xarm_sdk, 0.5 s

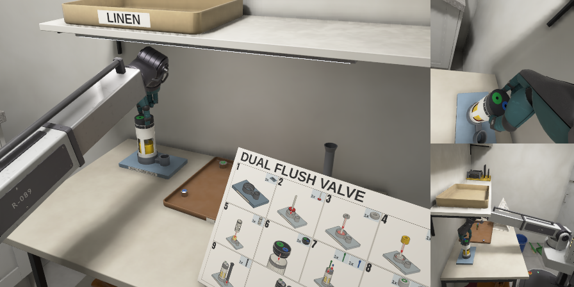R 713 399 165, 0 -1 -100, 29 96 -1, 31, tips 15 11 122, 16 80 123, 6 34 82, -8 30 73, -17 31 65. Base. Camera 119 -657 661, 57 69 -44, 76 -65 -1
arm.set_servo_cartesian([712.7, 398.9, 164.9, -179.7, 0.3, 163.0])
arm.set_gripper_position(282)
arm.move_thumb(14.7, 11.0, 122.2)
arm.move_index(15.7, 79.9, 123.3)
arm.move_middle(6.3, 33.9, 81.5)
arm.move_ring(-8.2, 30.0, 73.4)
arm.move_little(-17.2, 31.4, 64.6)
base.move(0.0, 0.0, 0.0)

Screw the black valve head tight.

arm.set_servo_cartesian([713.4, 396.7, 164.2, -180.0, 0.2, 101.8])
arm.set_gripper_position(136)
arm.move_thumb(16.7, 25.0, 120.1)
arm.move_index(15.9, 66.1, 122.2)
arm.move_middle(6.7, 31.7, 73.8)
arm.move_ring(-8.1, 28.0, 66.0)
arm.move_little(-16.6, 31.5, 56.9)
base.move(0.0, 0.1, 0.0)
